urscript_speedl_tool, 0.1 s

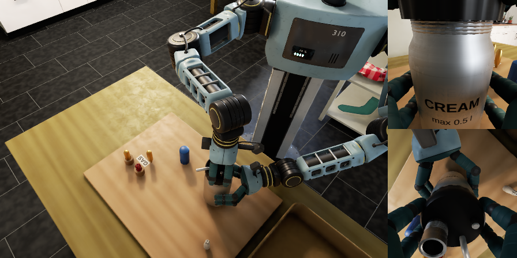R 71 615 356, -1 100 0, -14 0 -99, 62, tips 18 -39 131, 19 40 131, -19 41 131, -19 -39 131. L 67 714 357, -99 10 -14, -14 -1 99, 70, tips 19 42 131, 19 -45 131, -19 -45 131, -19 42 131. Base. Camera 793, 0 78 63, 100 0 0

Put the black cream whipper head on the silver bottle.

speedl(in_tool([0.000, 0.000, 0.000, 0.02, -0.02, 1.83]), a=5) # right
rq_move(146) # right
set_thumb([0.000, 0.000, 0.000]) # right
set_index([0.000, 0.000, 0.000]) # right
set_middle([0.000, 0.000, 0.000]) # right
set_ring([0.000, -0.009, 0.000]) # right
speedl(in_tool([0.000, 0.000, 0.000, 0.00, 0.00, 0.00]), a=5) # left
rq_move(129) # left
set_thumb([0.000, 0.000, 0.000]) # left
set_index([0.000, 0.000, 0.000]) # left
set_middle([0.000, 0.000, 0.000]) # left
set_ring([0.000, 0.000, 0.000]) # left
set_base([0.000, 0.000, 0.00])
